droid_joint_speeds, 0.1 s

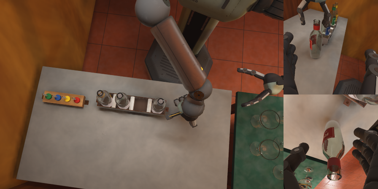R joints 119 -11 -128 77 -46 41 -43, 530 112 194, -7 8 -99, -67 -74 -1, 83, tips 0 -51 145, 23 49 147, 0 50 146, -23 50 147. L joints -41 39 55 133 -68 37 140, 343 287 255, 47 -85 -22, -86 -50 9, 126, tips 0 76 145, 23 -74 147, 0 -74 147, -23 -74 147. Torso joints 721. Base. Camera 718 -20 1169, -18 -8 -98, -41 91 0

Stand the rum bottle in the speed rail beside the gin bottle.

[-0.16, -0.07, 0.08, 0.14, 0.02, -0.28, 0.18, 0.33, 0.000, 0.000, 0.000, 0.000, 0.000, 0.000, 0.000, 0.000, 0.000, 0.000, 0.000, 0.000, 0.00, 0.00, 0.00, 0.00, 0.00, 0.00, 0.01, 0.00, 0.000, 0.000, 0.000, 0.000, 0.000, 0.000, 0.000, 0.000, 0.000, 0.000, 0.000, 0.000, -0.001, 0.000, 0.000, 0.00]
